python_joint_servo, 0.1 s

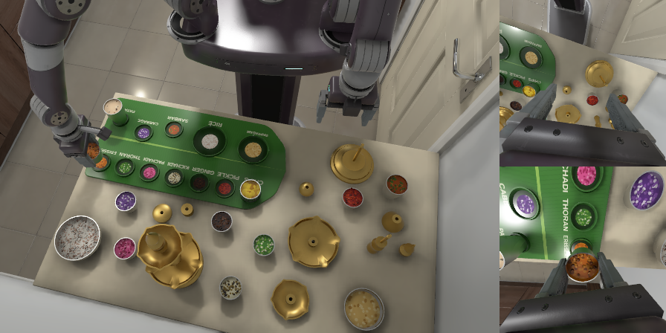R joints 43 33 38 85 0 23 40, 349 -456 79, 1 -1 -100, 99 12 1, 54. L joints 0 0 13 141 0 25 0, 278 187 234, 0 0 -100, 0 100 0, 94. Torso joints 779. Base. Camera 754 23 1007, -40 -5 -92, -9 100 -1
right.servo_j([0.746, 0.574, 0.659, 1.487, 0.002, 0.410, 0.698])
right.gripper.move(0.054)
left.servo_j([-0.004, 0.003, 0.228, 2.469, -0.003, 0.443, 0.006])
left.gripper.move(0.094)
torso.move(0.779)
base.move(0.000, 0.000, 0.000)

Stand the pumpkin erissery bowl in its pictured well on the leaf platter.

right.servo_j([0.748, 0.570, 0.662, 1.494, -0.002, 0.406, 0.699])
right.gripper.move(0.044)
